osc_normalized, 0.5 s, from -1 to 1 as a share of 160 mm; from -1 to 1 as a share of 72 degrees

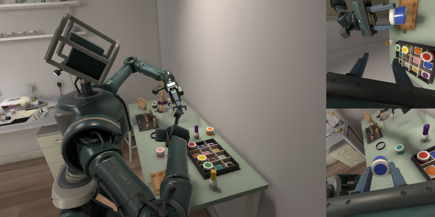R 304 -55 166, 1 86 -51, 97 -12 -19, 41. L 397 13 249, 0 -87 -50, 29 47 -83, 57. Base. Camera 154 -710 596, 20 89 -41, 96 -25 -7

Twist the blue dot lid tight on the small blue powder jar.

[0.138, -0.343, 0.192, 0.235, -0.379, 0.144, 0.35, -0.189, -0.308, -0.102, -0.228, 0.425, 0.154, -0.03, 0.000, 0.000, 0.000]
